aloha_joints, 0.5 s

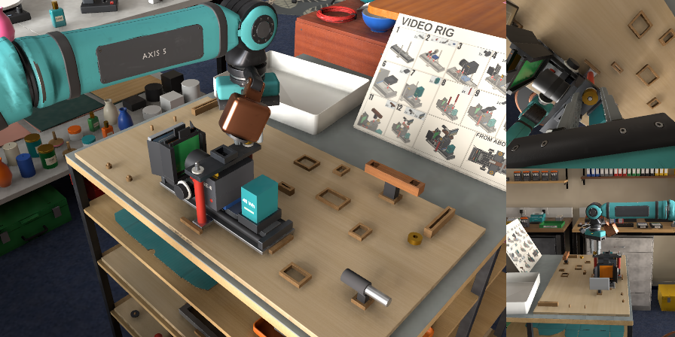R joints 23 -2 94 0 88 119, 589 -229 159, 0 0 -100, 61 -80 -1, 33. Base. Camera -151 -637 665, 73 39 -57, 47 -88 -1
[0.410, -0.035, 1.635, 0.003, 1.543, 2.082, 0.30, 0.000, 0.000, 0.000]

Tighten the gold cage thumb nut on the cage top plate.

[0.408, -0.036, 1.636, -0.001, 1.542, 0.872, 0.30, 0.000, 0.000, 0.000]
